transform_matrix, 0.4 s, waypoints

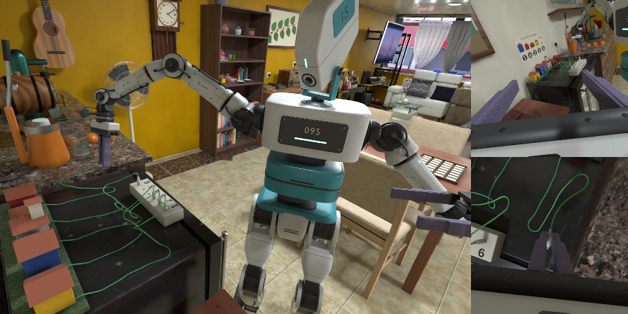R 211 -762 94, 26 4 -96, -33 -94 -12, 11. L 422 213 291, 7 -100 -7, -99 -6 -15, 128. Base. Camera 962 -28 590, -88 -23 -42, -28 96 7
right matrix: 0.907 -0.327 0.265 0.211 -0.348 -0.937 0.035 -0.762 0.236 -0.124 -0.964 0.094; gripper: 0.011
left matrix: -0.145 -0.987 0.070 0.422 -0.079 -0.059 -0.995 0.213 0.986 -0.149 -0.069 0.291; gripper: 0.128
base: 0.000 0.000 0.000

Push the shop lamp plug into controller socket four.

right matrix: 0.775 -0.095 0.625 0.233 -0.185 -0.980 0.080 -0.675 0.605 -0.178 -0.776 0.142; gripper: 0.000
left matrix: -0.144 -0.987 0.071 0.422 -0.079 -0.060 -0.995 0.213 0.986 -0.149 -0.070 0.290
